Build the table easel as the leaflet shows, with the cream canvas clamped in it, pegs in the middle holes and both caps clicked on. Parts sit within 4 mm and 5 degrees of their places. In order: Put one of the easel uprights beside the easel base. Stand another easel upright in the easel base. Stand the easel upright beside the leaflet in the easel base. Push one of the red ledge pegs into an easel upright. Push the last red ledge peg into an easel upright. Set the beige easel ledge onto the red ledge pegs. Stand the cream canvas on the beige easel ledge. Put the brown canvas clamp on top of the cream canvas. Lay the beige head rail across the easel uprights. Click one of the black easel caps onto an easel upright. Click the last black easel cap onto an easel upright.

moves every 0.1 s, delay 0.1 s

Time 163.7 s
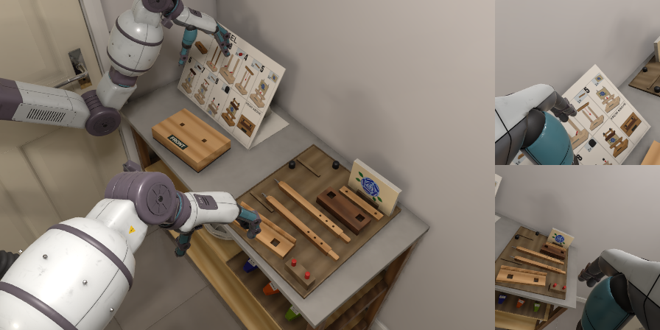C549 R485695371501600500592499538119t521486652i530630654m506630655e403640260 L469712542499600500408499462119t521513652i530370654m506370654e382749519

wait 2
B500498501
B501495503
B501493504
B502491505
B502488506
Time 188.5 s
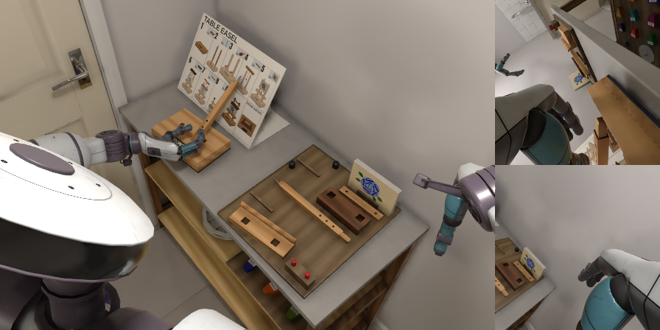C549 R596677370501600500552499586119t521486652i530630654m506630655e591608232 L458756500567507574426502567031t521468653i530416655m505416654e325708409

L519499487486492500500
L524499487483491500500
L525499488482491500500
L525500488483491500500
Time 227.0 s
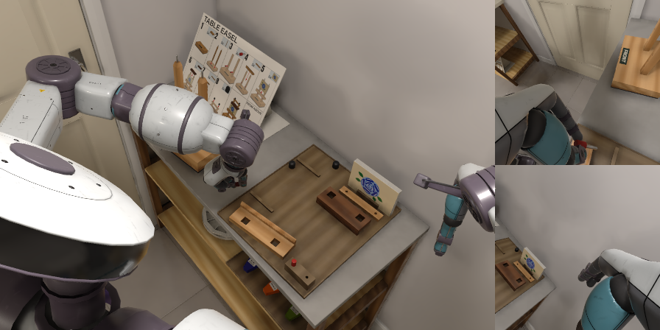C549 R596677370501600500552499586119t521486652i530630654m506630655e591608232 L492744445542587526591458495000t521456652i524428654m509444579e390667452

L464503541518508495500
L464503541518508495500
L464504542518508495500
L464506542518509495500
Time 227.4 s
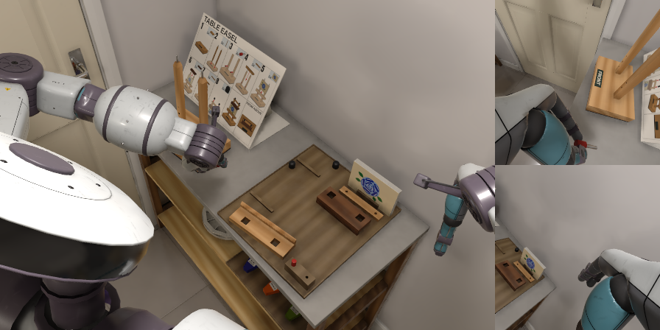C549 R596677370501600500552499586119t521486652i530630654m506630655e591608232 L478744463551576540586456474000t522456652i524428654m509444579e369663449

L464510543518509495500
L464514543518508495500
L464518542517508495500
L467519540516508495500
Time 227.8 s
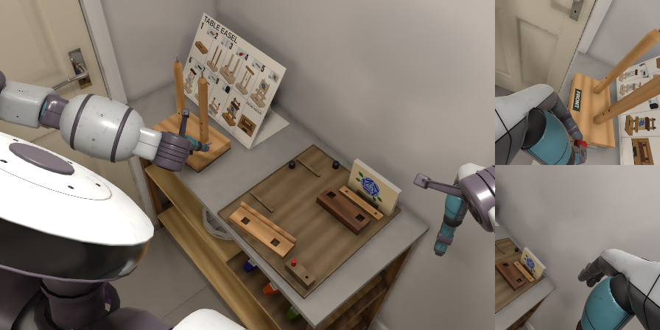C549 R596677370501600500552499586119t521486652i530630654m506630655e591608232 L464747481561562549578460453000t522456652i524428654m509444579e350664442

L472519536515507495500e474506485
L481517528511505496500
L490514519507503497500
L498510511
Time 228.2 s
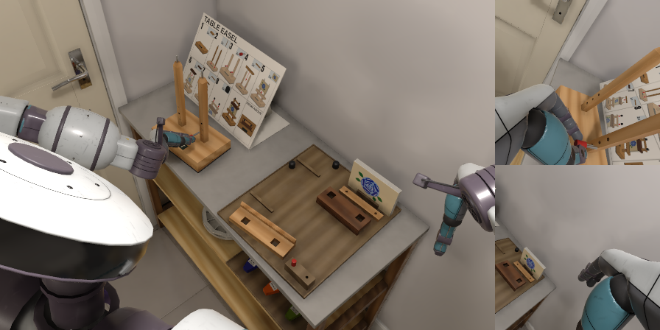C549 R596677370501600500552499586119t521486652i530630654m506630655e591608232 L454754495570548553570466438000t522456652i524428654m509444579e339667436

L501507506
L502504503
hold
hold
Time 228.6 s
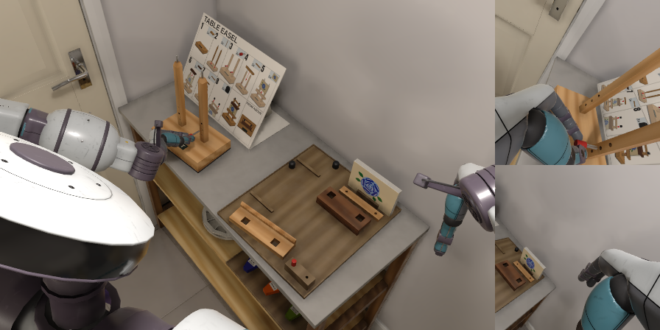C549 R596677370501600500552499586119t521486652i530630654m506630655e591608232 L453757498571546553569466436000t522456652i524428654m509444579e339668436

hold
hold
L501500501500499501500
L502500502500498501500
L504500502500498501500
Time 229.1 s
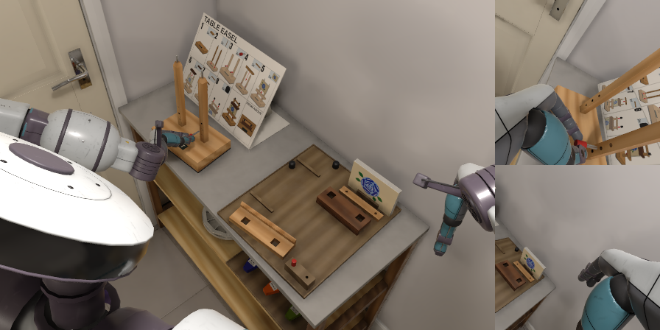C549 R596677370501600500552499586119t521486652i530630654m506630655e591608232 L454757499570546554570467437000t522456652i524428654m509444579e340669437

L504501503499498501500
L504501503499498501500
L504500504
L504500504500499500500
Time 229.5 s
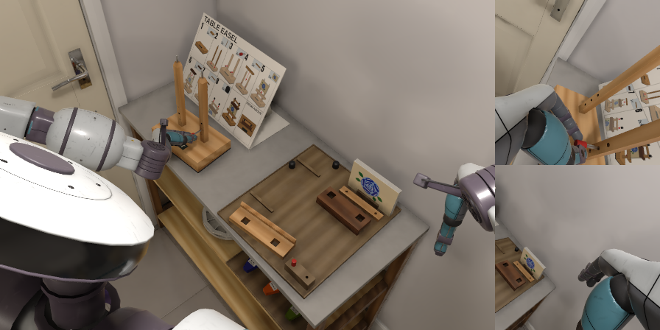C549 R596677370501600500552499586119t521486652i530630654m506630655e591608232 L455757500568547555572467439000t522456652i524428654m509444579e342669438

L504500504
L504501504
L503501504
L503501504
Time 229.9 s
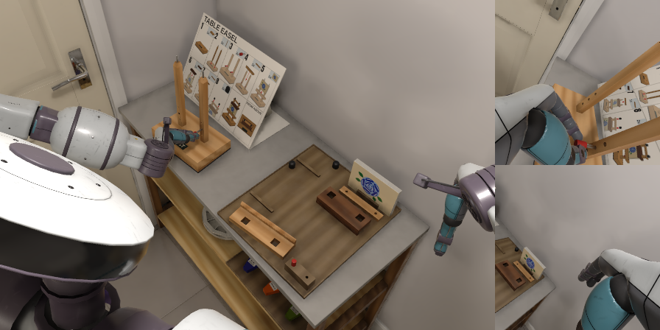C549 R596677370501600500552499586119t521486652i530630654m506630655e591608232 L457757501568547556572467440000t522456652i524428654m509444579e344669439

L504500504
L504500504
L504500504
L504501504
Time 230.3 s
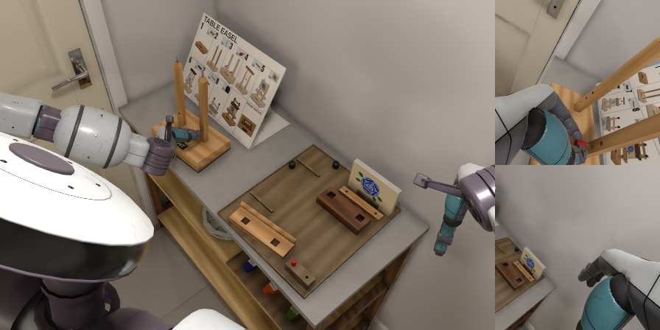C549 R596677370501600500552499586119t521486652i530630654m506630655e591608232 L458757503568547556573467440000t522456652i524428654m509444579e346669440

L504500504
L504500504
L504501505
L504501505
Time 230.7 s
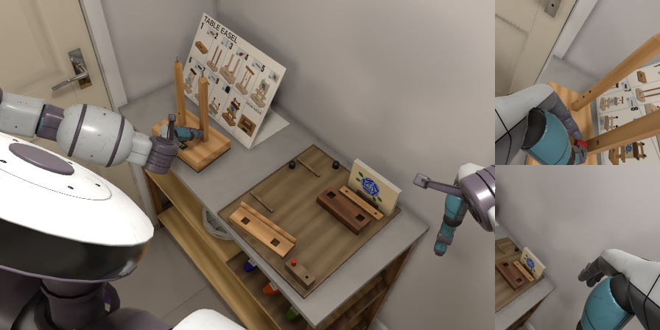C549 R596677370501600500552499586119t521486652i530630654m506630655e591608232 L460757505568547556572467439000t522456652i524428654m509444579e347670440

hold
L502500503
hold
L501501501
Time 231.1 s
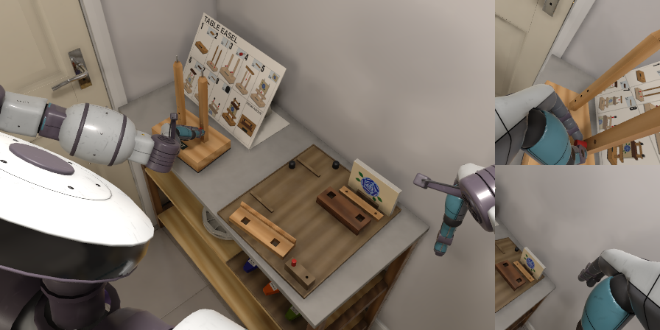C549 R596677370501600500552499586119t521486652i530630654m506630655e591608232 L461757506568547556572467439000t522456652i524428654m509444579e348670441

L500500500
hold
hold
hold
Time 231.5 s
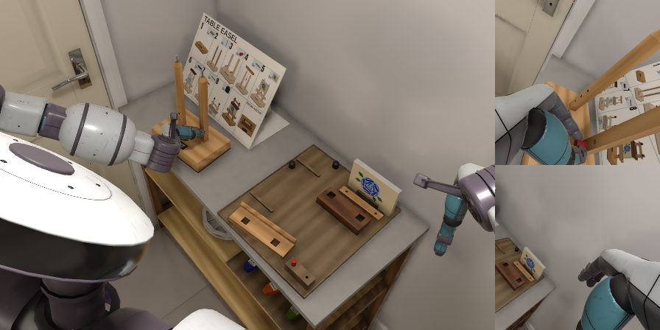C549 R596677370501600500552499586119t521486652i530630654m506630655e591608232 L461757506568547556572467439000t522456652i524428654m509444579e348670441

hold
hold
Lt502493498i501507498
Lt500498499i500502499
Lt500501500i500499500
